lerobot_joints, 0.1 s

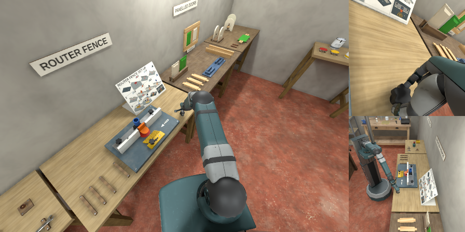R joints 4 76 69 -1 1, 745 -36 33, -1 1 -100, 100 -9 -1, 22, tips 15 20 124, 15 70 125, 6 43 69. Torso joints 830. Base. Camera 15 160 925, 62 -11 -78, -17 -99 0
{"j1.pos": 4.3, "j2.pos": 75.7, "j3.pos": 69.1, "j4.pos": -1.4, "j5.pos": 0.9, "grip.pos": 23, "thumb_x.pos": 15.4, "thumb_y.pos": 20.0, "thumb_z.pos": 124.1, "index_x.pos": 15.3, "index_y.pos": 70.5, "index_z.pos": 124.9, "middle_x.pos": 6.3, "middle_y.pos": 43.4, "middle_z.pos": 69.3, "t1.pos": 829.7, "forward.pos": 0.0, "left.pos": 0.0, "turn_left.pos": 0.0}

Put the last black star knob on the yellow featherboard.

{"j1.pos": 4.2, "j2.pos": 72.9, "j3.pos": 71.6, "j4.pos": -1.1, "j5.pos": 0.8, "grip.pos": 7, "thumb_x.pos": 16.2, "thumb_y.pos": 30.5, "thumb_z.pos": 122.3, "index_x.pos": 16.2, "index_y.pos": 61.3, "index_z.pos": 123.1, "middle_x.pos": 6.3, "middle_y.pos": 43.4, "middle_z.pos": 67.3, "t1.pos": 829.9, "forward.pos": 0.0, "left.pos": 0.0, "turn_left.pos": 0.0}
